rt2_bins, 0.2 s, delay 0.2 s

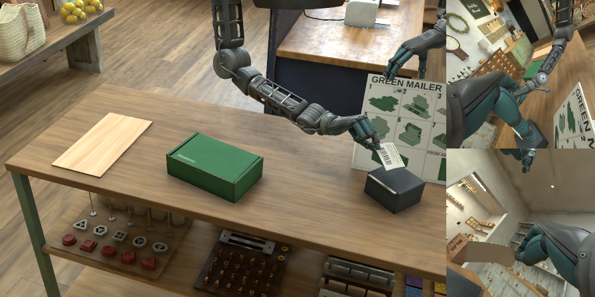R 591 116 1027, 78 47 -41, 34 23 91, 0, tips 15 41 124, 17 52 125, 7 44 63, -10 42 56. L 446 224 1170, 3 -16 -99, -19 97 -16, 96, tips 15 12 123, 21 -104 125, 4 -106 125, -13 -106 121. Base. Camera 1653 -388 1776, -82 7 -57, 8 100 1

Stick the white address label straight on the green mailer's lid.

0 128 128 128 128 128 128 255 128 128 128 128 128 128 128 128 128 128 128 128 128 128 128 128 128 128 0 128 128 128 128 128 128 128 128 128 128 128 128 137 124 114
